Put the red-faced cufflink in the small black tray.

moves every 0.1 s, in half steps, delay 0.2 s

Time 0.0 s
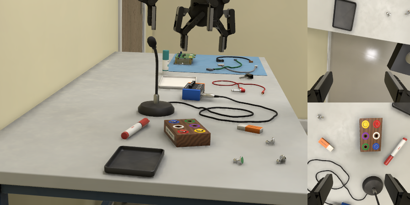C515 R531544545497600496402496481085e602441579 L512521451499600501600501504085e589433433

hold
R498504495497504501500
R497510485495510502500 L500500500
R494516477492516502500
R494520469486522504500
R493522467484526505500
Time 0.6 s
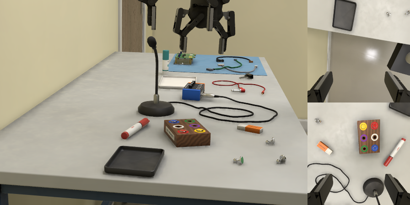C515 R531545543496600493401495486085e602441579 L512521451499600501600501504085e589433433

R494522468482530504485
R494522469481532506500
R494520472481532506477
R494520472481530506500
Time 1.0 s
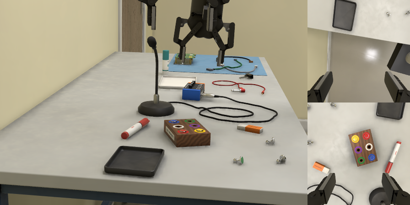C515 R529550536491598483401492508072e602441579 L512521451499600501600501504085e589433433

R495520475480530508478
R494522477480532508500
R494522477481532506478
R494524477481532506500
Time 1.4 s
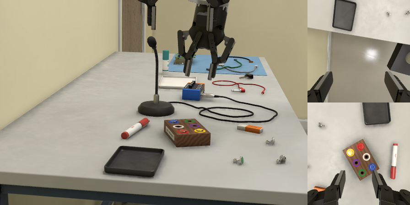C515 R528555530481594473406491532041e604440579 L512521451499600501600501504085e589433433

R496524478481532506500
R495526475483530507500
R493530474483530507500
R493532478481530506500
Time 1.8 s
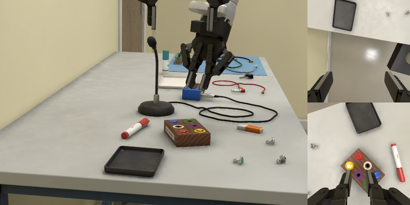C515 R526560525470589466417493555025e605440579 L512521451499600501600501504085e589433433

R491530482484528505500
R491528486488522505500
R493526487491516504500
R495516497494510503500
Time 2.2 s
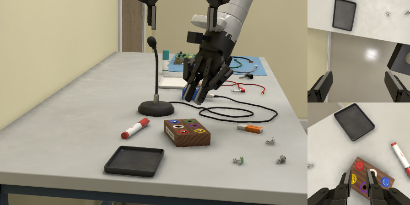C515 R524567520459583463431498572025e602441578 L512521451499600501600501504085e589433433

R499506497
hold
hold
R498504499
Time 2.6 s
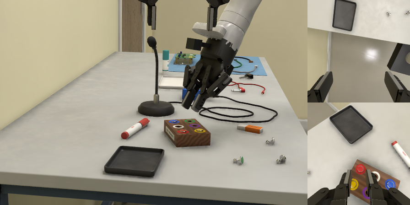C515 R524570519455581463436500576025e598443579 L512521451499600501600501504085e589433433

R489520494
R481540492
R480548491
R482540491
R489528492
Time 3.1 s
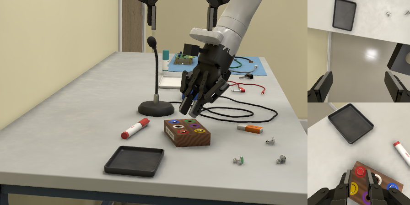C515 R522575518456581463435500576025e592446579 L512521451499600501600501504085e589433433

R494518494
hold
R498502499
R500500500500500500475
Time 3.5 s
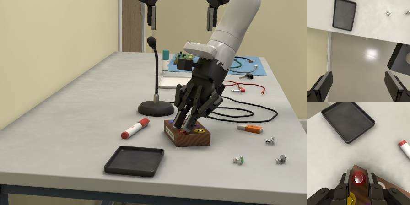C515 R519581516456581463435500576025e585451578 L512521451499600501600501504085e589433433

hold
hold
hold
R500502500
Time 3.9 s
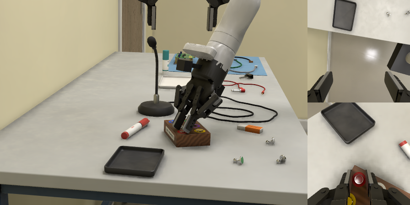C515 R519581516456581462435500576020e584451578 L512521451499600501600501504085e589433433

hold
R500500500
R500494500
R500482500
R498466499
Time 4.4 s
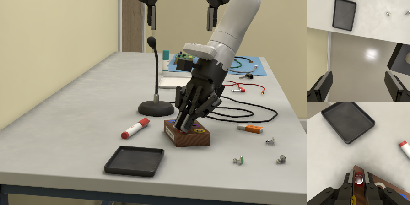C515 R519581516456581462435500576015e584451578 L512521451499600501600501504085e589433433

R498456499
R494458494
R492466489
R493480492
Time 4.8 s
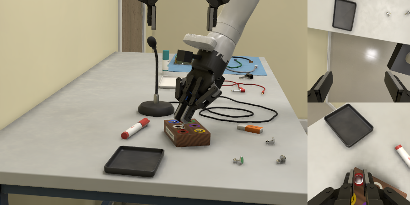C515 R518575516455581462435500576015e590447577 L512521451499600501600501504085e589433433

hold
R500502500
hold
hold
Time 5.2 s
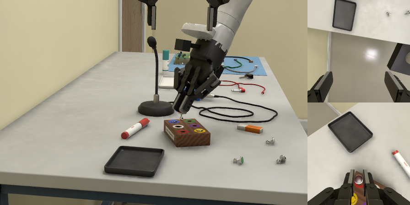C515 R517570515456581463435500576015e595445574 L512521451499600501600501504085e589433433

hold
hold
R499502502
hold
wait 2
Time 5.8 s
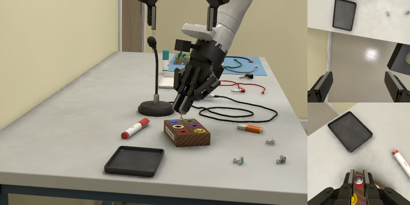C515 R517570515456581463435500576015e594445574 L512521451499600501600501504085e589433433

R490500485
R477500470
R465502454499498502500
R456502443496496503500
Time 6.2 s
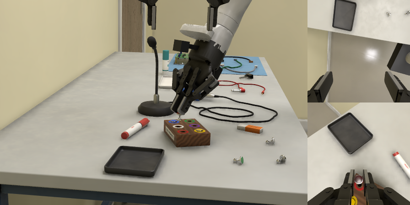C515 R515570513455581462435500576015e594446574 L512521451499600501600501504085e589433433

R447504433496496503500
R446508431498494504500
R446516431498494504500e465540447
R447524433498496504500
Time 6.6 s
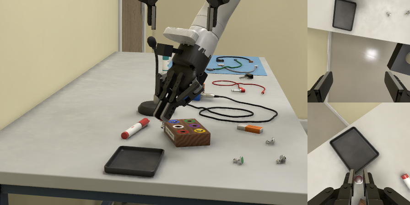C515 R505571500456580460433501574015e588451565 L512521451499600501600501504085e589433433

R457532444496496503500
R468538458
R480536478498498504500
R490528488
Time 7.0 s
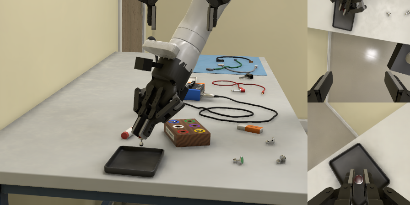C515 R495577487456579457430500572015e580461554 L512521451499600501600501504085e589433433

R496520498
R499514497
hold
hold
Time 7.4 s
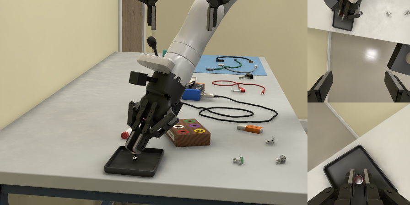C515 R493583484455578457430500571015e575466553 L512521451499600501600501504085e589433433

hold
R499500502500500500525
hold
hold
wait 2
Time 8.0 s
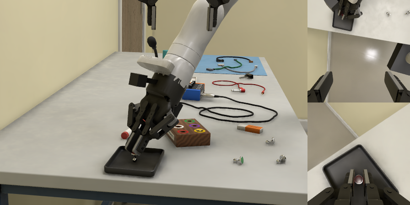C515 R493584484455578456430500571015e574467553 L512521451499600501600501504085e589433433

hold
hold
hold
R502488501500500500540
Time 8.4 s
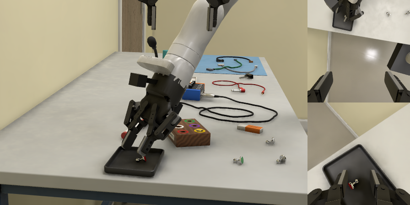C515 R493584484455578456430500571040e574467553 L512521451499600501600501504085e589433433

R502464501500500500540
R504434502500500500540
R510412507500500500540
R512412511500500500535
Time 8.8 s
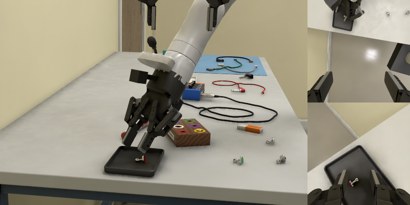C515 R493580484455578456430500571040e576465553 L512521451499600501600501504085e589433433

R511428513
R509458509
R503480504
hold
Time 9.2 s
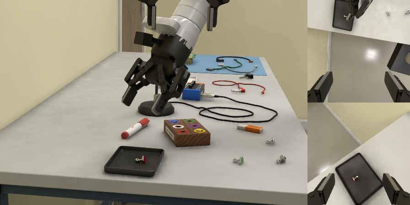C515 R495563486455578456430500572080e587455555 L512521451499600501600501504085e589433433

hold
hold
hold
hold
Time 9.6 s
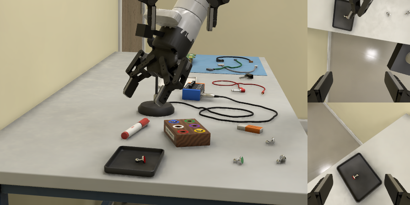C515 R496560487455578456430500572085e588454555 L512521451499600501600501504085e589433433

hold
hold
hold
hold
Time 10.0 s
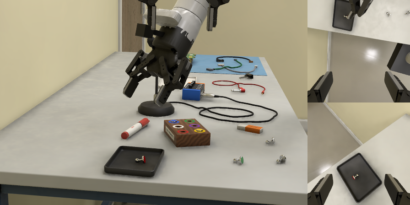C515 R496560487455578456430500572085e588454555 L512521451499600501600501504085e589433433

hold
hold
hold
hold
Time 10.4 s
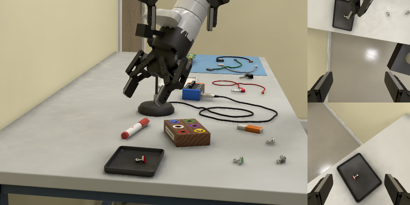C515 R496560487455578456430500572085e588454555 L512521451499600501600501504085e589433433

done
